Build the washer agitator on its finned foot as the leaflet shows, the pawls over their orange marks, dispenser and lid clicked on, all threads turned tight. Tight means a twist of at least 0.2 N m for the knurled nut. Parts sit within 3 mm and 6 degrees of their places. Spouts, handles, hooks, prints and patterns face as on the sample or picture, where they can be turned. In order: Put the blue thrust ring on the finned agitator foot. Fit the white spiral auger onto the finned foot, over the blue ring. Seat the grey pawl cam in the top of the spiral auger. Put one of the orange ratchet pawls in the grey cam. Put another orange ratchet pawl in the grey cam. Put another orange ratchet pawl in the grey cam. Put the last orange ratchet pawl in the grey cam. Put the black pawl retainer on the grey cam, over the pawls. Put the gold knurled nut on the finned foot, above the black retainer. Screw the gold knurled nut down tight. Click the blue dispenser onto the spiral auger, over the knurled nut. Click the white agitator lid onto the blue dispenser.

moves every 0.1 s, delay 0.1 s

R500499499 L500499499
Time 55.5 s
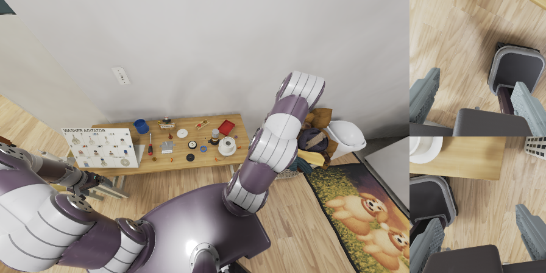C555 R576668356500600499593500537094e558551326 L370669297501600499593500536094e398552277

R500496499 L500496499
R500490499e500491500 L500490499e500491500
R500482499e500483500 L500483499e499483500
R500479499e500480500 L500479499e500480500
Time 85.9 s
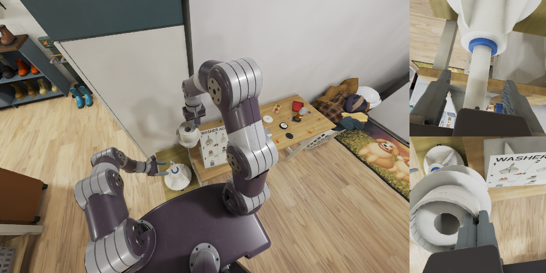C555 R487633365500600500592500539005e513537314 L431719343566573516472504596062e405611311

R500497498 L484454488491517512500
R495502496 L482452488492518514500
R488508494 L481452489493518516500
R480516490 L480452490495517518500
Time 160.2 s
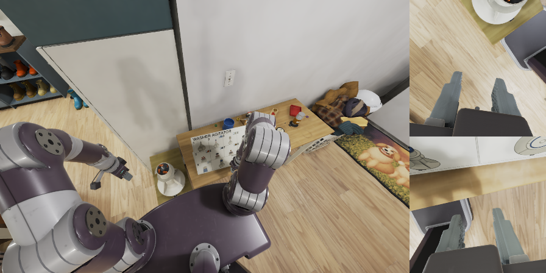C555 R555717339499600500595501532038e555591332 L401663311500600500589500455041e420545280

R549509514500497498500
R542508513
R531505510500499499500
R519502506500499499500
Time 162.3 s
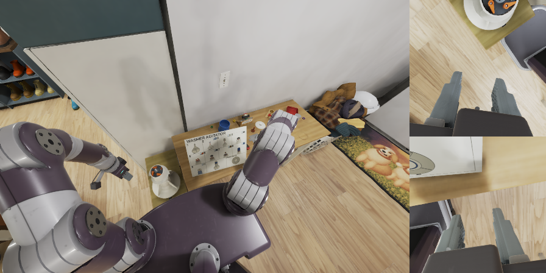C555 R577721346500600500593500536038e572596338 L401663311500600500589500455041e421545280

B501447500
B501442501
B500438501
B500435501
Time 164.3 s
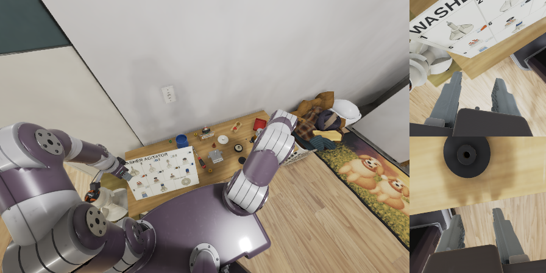C554 R576721347500600501593500536038e571595341 L401662312500600501589500455041e419545284

B541500500
B534500500
B520500500
hold
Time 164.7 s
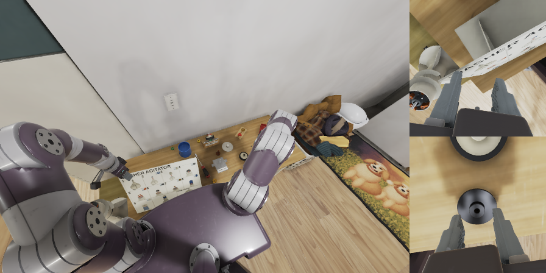C555 R577722343500600499593500536038e573595334 L402663309500600499589499455041e421545276

hold
hold
hold
hold
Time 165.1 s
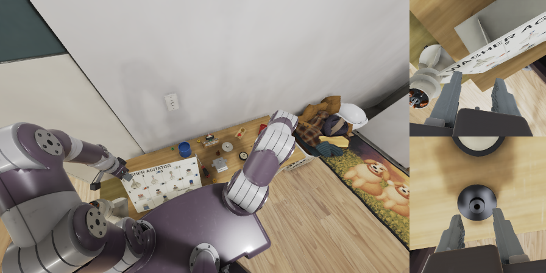C555 R576721346500600500593500536038e571595340 L401662311500600500589500455041e419545282

hold
hold
hold
hold
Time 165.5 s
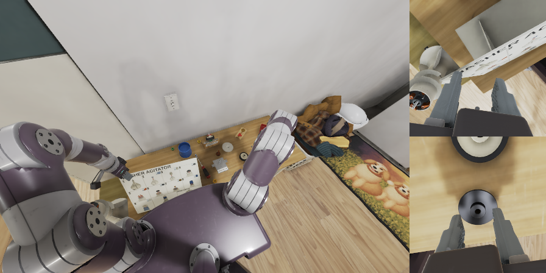C555 R577721345500600500593500536038e572595338 L401663310500600500589500455041e420545280

hold
L496501508498500501500
L493503517496500502500
L491507528494500503500
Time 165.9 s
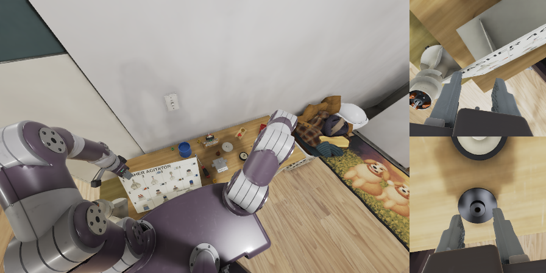C555 R577721346500600500593500536038e572596338 L400663314499600497589500455041e419547284

L490512535493500504500
L492520532493500503500
L495529526495500503500
L497538520497500503500
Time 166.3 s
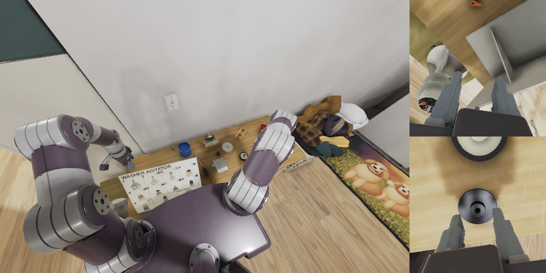C555 R577721345500600500593500536038e572595338 L397672328494599486589499455041e417559298

L499545515497500502500
L500549514497500502500
L501550514498501502500
L501549513499501502500
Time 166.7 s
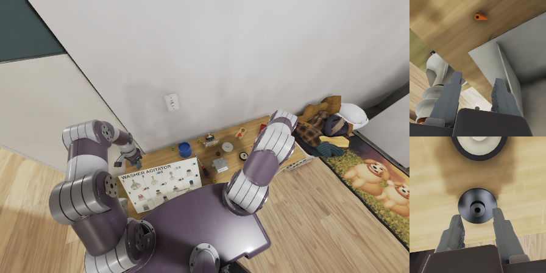C555 R577721345500600500593500536038e572595338 L397693335491598480589499455041e416579310

L501549512499500501500
L502548510499500501500
L502544508499500501500
L501534505500500501500
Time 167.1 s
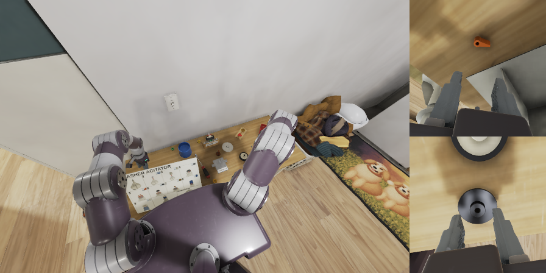C555 R577721345500600500593500536038e572595337 L398715340489597476589499455041e417601317

L500524502
L499512500
hold
hold
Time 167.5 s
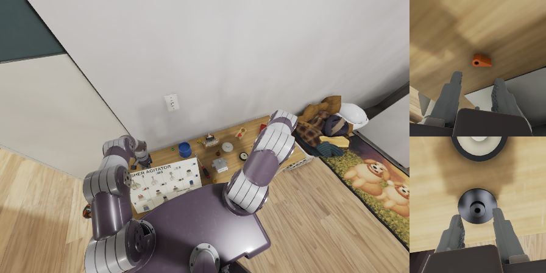C555 R577721345500600500593500536038e572595338 L398721341488597477589500455041e417608317

hold
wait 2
L499499499
L498499499
hold
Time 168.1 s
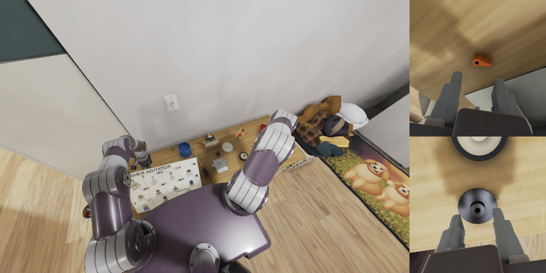C555 R577721345500600500593500536038e572595338 L397721341488597477589500455041e417608317

hold
hold
L501506497500501500500
L502512496
L502516497
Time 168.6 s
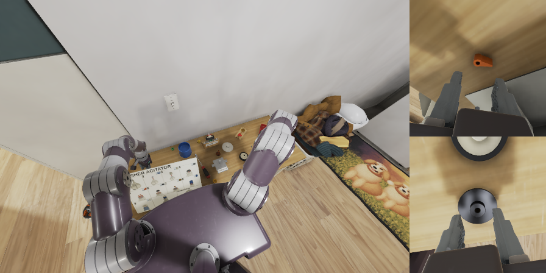C555 R577721345500600500593500536038e572595338 L398723341488597477589500454041e417610317

L501516498
L500514498500501500500
L500509499
L500504499
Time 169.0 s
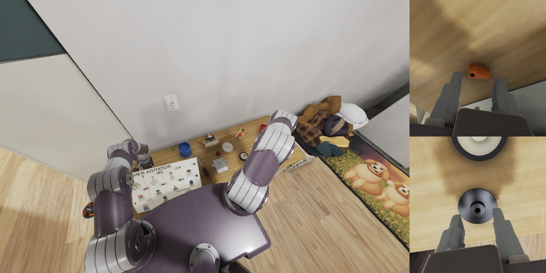C555 R577721345500600500593500536038e572595338 L398730340488596477588500453041e417617317

hold
hold
L499499499500500500481
hold
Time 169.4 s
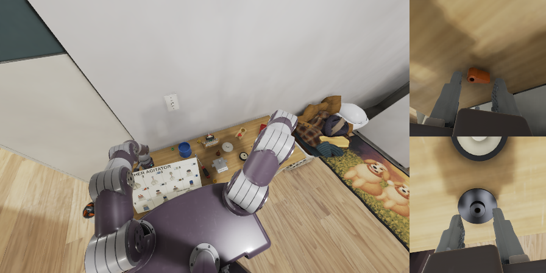C555 R577721345500600500593500536038e572595338 L398730340488597477588500453029e417617317

L500500498
L500500498
hold
L500500499500500500494
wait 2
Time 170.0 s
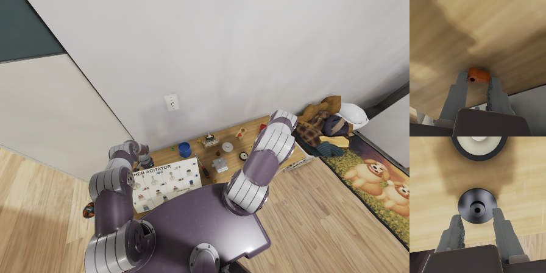C555 R577721345500600500593500536038e572595338 L398730340488596477588500453028e417617317

L500493499501499500500
L501485499501498499500
L504474501501492499500
L508464502501485499500
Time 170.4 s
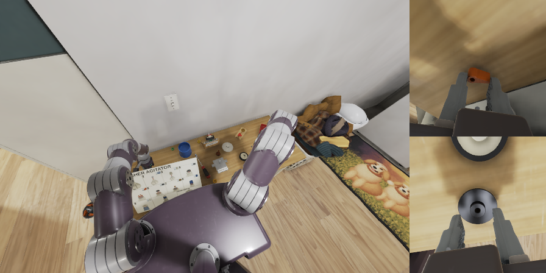C555 R577721345500600500593500536038e572595337 L399726340489597478590500456028e417610317

L514456504503475499500
L519453505504466498500
L521452505504461498500
L522452504504460499500
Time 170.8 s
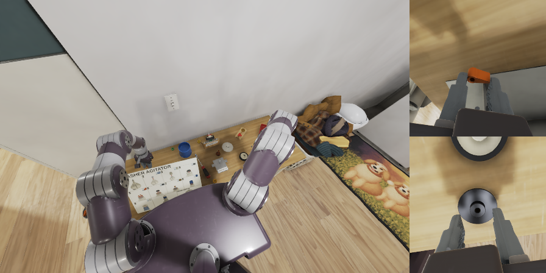C555 R577721345500600500593500536038e572595338 L406707343499598480600501496028e419591315

L522453503505460500500
L521453501505459501500
L521454498504458501500
L520455497504458501500
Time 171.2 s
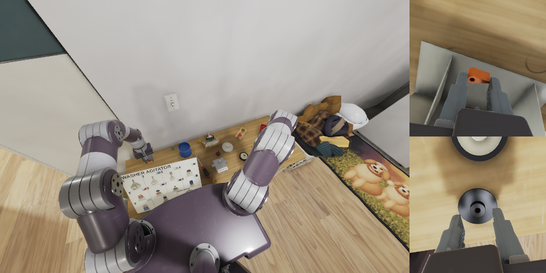C555 R577721345500600500593500536038e572595338 L415687344506599490583501555028e424571308

L519455495503459502500
L519455493502459503500
L518459491501460504500
L516465490501463504500
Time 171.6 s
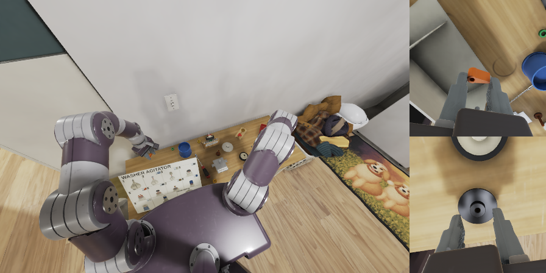C555 R577721345500600500593500536038e572595338 L424667342504600499535500594028e431554298

L512476491501472502500
L508486493500481501500
L503493496500490501500
hold
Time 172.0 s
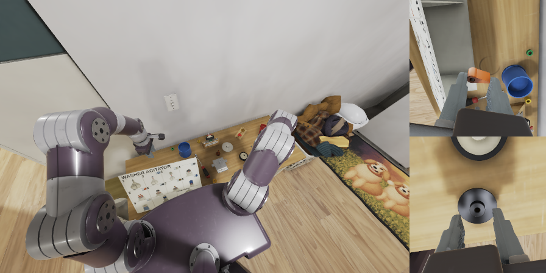C555 R576721345500600500593500536038e571595338 L428658339500600500498500600028e434548293

hold
hold
R500505497
R500512496
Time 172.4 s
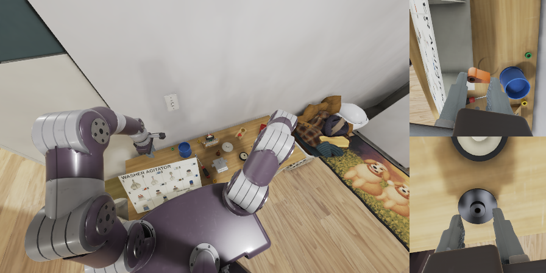C555 R577722345500600500593500536038e572597338 L428658339500600500497500600028e435548293

R499516497
R499517498
R499514498
R500509499
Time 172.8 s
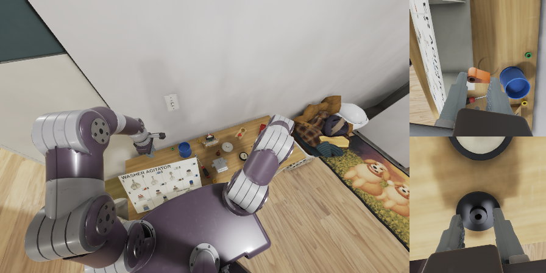C555 R576729344500600500593500536038e571604337 L428658339500600500497500600028e435548293

hold
hold
hold
hold
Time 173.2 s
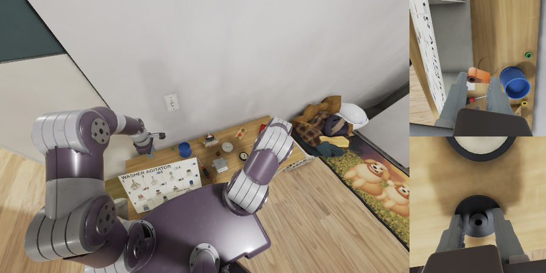C555 R577731345500600500593500536038e571605337 L428658339500600500497500600028e435548293

R499499499500500500477
hold
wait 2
R500499499500500500493
R500499499500500500504
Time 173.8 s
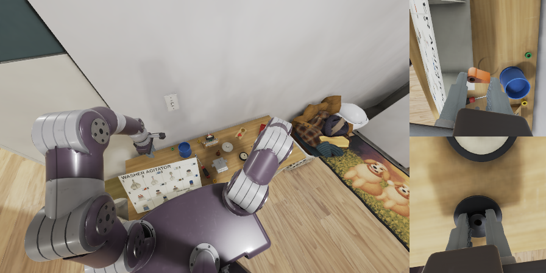C555 R577731345500600500593500536021e572605337 L428658339500600500497500600028e435548293

hold
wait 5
R499499498
hold
R499499498
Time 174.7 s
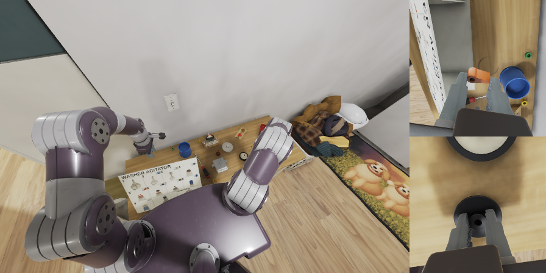C555 R576731344500600500593500536021e571605337 L428658339500600500497500600028e435548293

hold
hold
R499493499
R497484499
R490475499
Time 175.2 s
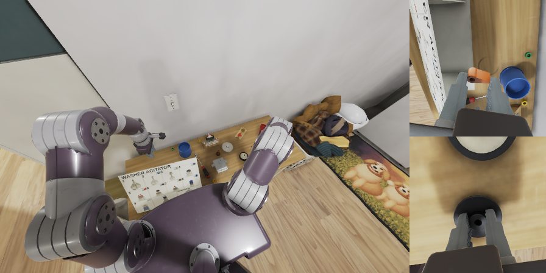C555 R576728344500600500593500536021e571602337 L428658339500600500497500600028e434548292

R481468499
R470466498
R461466498
R457466498
